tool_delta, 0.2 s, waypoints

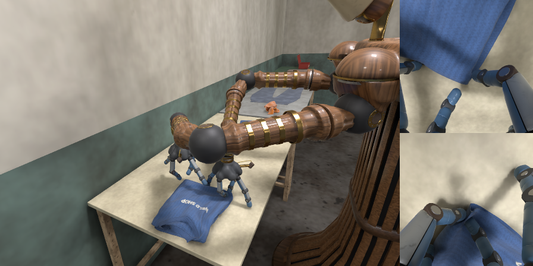R 89 672 845, -1 100 0, -66 0 -76, 1, tips 0 -13 176, 116 0 177, 1 8 172, -116 0 177. L -115 618 941, 0 100 0, -71 0 -71, 35, tips 0 27 179, 146 0 157, 0 -28 179, -144 0 159. Base. Camera 1492, -2 39 92, 100 6 0

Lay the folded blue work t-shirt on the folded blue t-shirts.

R500500501500500500499t500519487i501500499m500479484r500500500 L500490506500500494501t500500501i499500501m500500500r498500498 B500500500
